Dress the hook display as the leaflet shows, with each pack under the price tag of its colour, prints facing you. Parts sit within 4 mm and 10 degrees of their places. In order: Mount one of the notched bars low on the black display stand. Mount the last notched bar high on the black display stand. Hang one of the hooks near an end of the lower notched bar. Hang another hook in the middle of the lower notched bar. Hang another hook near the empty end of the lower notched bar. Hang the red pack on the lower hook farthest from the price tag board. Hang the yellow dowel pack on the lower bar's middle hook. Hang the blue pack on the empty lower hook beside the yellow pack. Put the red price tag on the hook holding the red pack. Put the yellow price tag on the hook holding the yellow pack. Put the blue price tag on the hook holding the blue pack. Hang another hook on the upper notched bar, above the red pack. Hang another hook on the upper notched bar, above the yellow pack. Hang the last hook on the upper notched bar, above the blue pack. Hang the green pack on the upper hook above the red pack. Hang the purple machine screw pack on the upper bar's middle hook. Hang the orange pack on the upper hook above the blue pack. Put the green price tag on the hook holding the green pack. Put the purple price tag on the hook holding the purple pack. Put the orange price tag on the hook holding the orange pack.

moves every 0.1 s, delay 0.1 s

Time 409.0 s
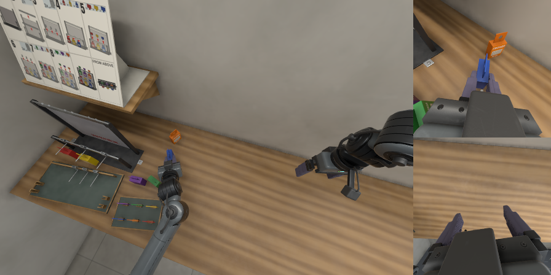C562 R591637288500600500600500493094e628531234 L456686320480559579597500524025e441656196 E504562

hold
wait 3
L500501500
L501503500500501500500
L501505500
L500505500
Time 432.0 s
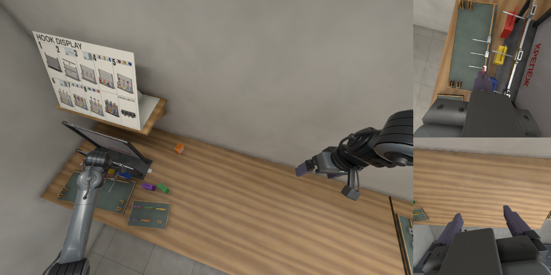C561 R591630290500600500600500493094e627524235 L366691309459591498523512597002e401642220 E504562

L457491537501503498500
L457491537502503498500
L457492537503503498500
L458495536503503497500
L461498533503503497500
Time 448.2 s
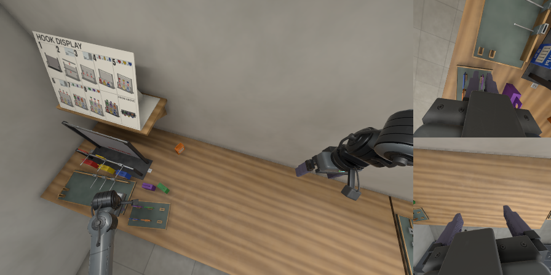C561 R591630290500600500600500493094e627524235 L399712266483599500512502599017e430642177 E504562

L518515475501498500500e492486474
L510510485501499500500e493491486
L506506493501499500500e496495493
L503503497e497498497
L500501499
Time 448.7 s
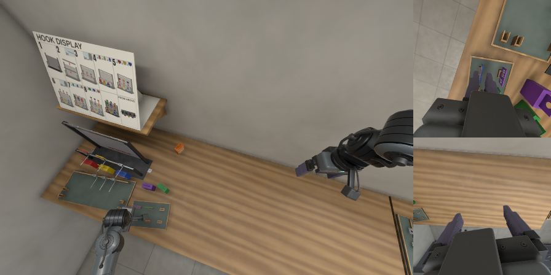C561 R591630290500600500600500493094e627524235 L406718256483598502510500600017e426637169 E504562

hold
hold
hold
hold
L500507500500499500500
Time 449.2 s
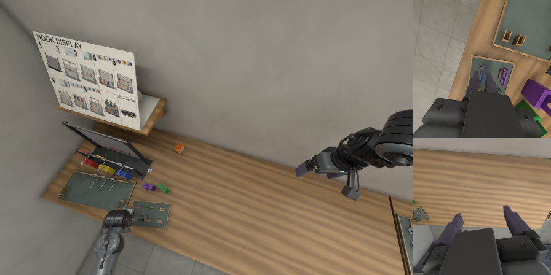C561 R591630290500600500600500493094e627524235 L406719256483598502509500600017e427637169 E504562

L501514500
L501516500500499500500
L500515499
L500510500
hold
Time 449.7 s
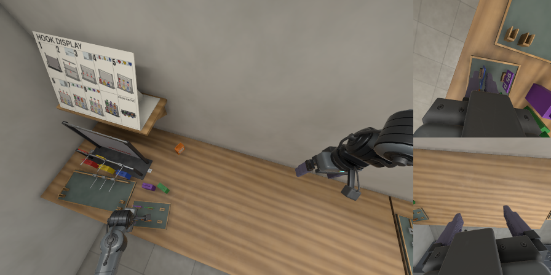C561 R591630290500600500600500493094e627524235 L406726256483598501508500600017e426638171 E504562

hold
L500499500500500500483
hold
hold
hold
hold
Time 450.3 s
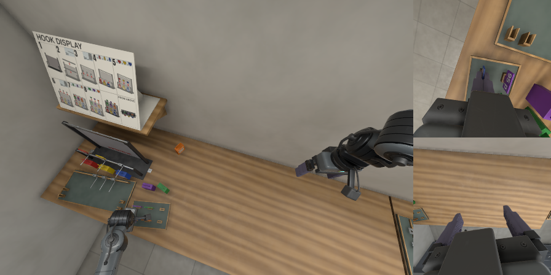C561 R591630290500600500600500493094e627524235 L406726256483598501508500600002e426638171 E504562

hold
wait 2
L500488500
L499475502
L495471513499503501500
L492472527498505502500
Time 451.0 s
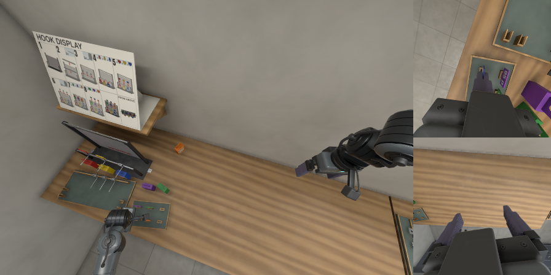C561 R591630290500600500600500493094e627524235 L406717258482598501510501600002e426638171 E504562

L488471539497505503500
L486472545497504502500
L485474548497504502500
L484475549498504502500
L483476550499504501500
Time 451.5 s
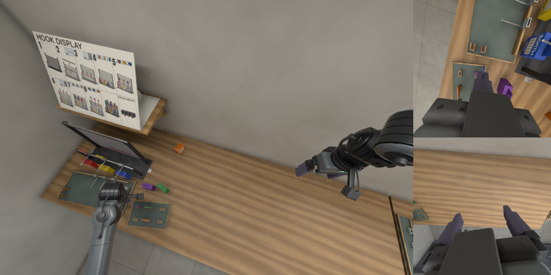C561 R591630290500600500600500493094e627524235 L397701285478598498519506598002e421646193 E504562

L484477550499504500500
L484478550500504499500
L484479550500505499500
L484482548501505498500
L485485545501504498500
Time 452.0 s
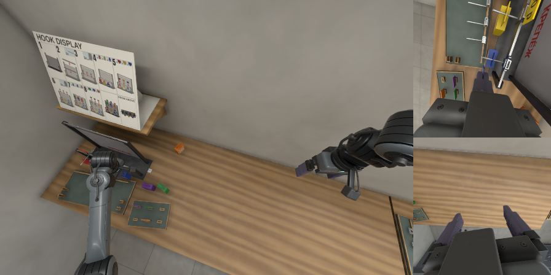C561 R591630290500600500600500493094e627524235 L389691309480598499526506596002e419647222 E504562

L490491533501504498500
L494497521501503499500
L497501510
L499501505500501500500
hold
